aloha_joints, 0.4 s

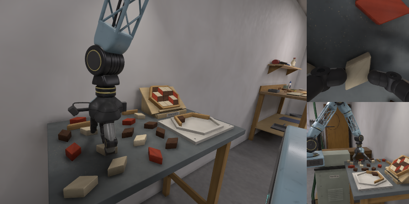R joints -14 31 2 122 -3 27 34, 585 144 24, 1 0 -100, 96 -28 1, 31, tips 0 -29 158, 30 120 161, 0 25 160, -30 122 159. Torso joints 506. Base. Camera 183 343 295, 68 -69 -24, -70 -71 7
[-0.239, 0.540, 0.037, 2.130, -0.048, 0.464, 0.600, 0.20, 0.000, -0.029, 0.158, 0.030, 0.120, 0.161, 0.000, 0.025, 0.160, -0.030, 0.122, 0.159, 0.506, 0.000, 0.000, 0.000]

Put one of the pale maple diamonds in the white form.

[-0.213, 0.505, 0.065, 2.131, -0.071, 0.499, 0.619, 0.10, 0.000, -0.024, 0.156, 0.030, 0.110, 0.169, 0.000, 0.020, 0.158, -0.030, 0.110, 0.169, 0.507, 0.000, 0.000, 0.000]
